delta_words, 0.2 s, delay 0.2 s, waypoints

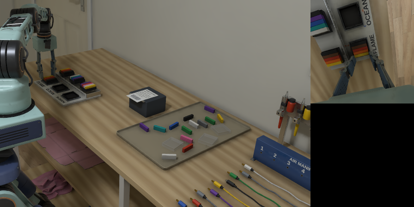R -482 724 1704, 0 100 1, -77 0 -64, 49. Base. Camera 1533, 3 45 89, 100 -6 0

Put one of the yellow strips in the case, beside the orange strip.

R right 0 cw 1 open 10 B500500500
